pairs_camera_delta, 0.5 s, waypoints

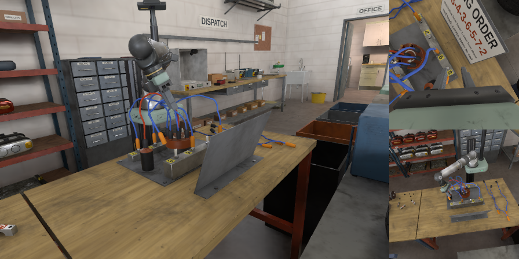R -80 -85 818, 43 83 34, 38 17 -91, 34. Base. Camera 444, -5 -96 -29

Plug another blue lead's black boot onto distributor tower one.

position x=+53 y=-90 z=+43 rotation rx=+3.1 ry=-7.6 rz=+11.3 | base forward=+0 left=+0 turn_left=+0.0
